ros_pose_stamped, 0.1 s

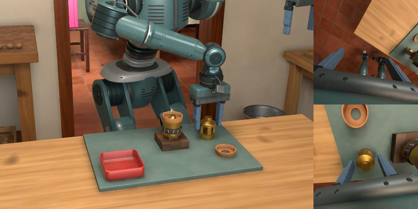R 481 -123 58, 1 0 -100, -21 -98 0, 62. L 511 211 312, 0 0 -100, 0 -100 0, 110. Base. Camera 1346 -964 605, -74 56 -38, 59 81 3
right_pose: {position: {x: 0.4810, y: -0.1230, z: 0.0584}, orientation: {x: 0.994, y: -0.108, z: 0.004, w: 0.001}}
right_gripper: {position: 0.0623}
left_pose: {position: {x: 0.5115, y: 0.2105, z: 0.3116}, orientation: {x: -1.000, y: -0.001, z: 0.000, w: 0.000}}
left_gripper: {position: 0.1100}
base: {forward: 0.0000, left: 0.0000, turn_left: 0.000}

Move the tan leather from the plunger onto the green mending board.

right_pose: {position: {x: 0.4793, y: -0.1296, z: 0.1014}, orientation: {x: 0.994, y: -0.108, z: 0.002, w: -0.003}}
right_gripper: {position: 0.0703}
left_pose: {position: {x: 0.5114, y: 0.2105, z: 0.3117}, orientation: {x: -1.000, y: -0.001, z: -0.001, w: 0.000}}
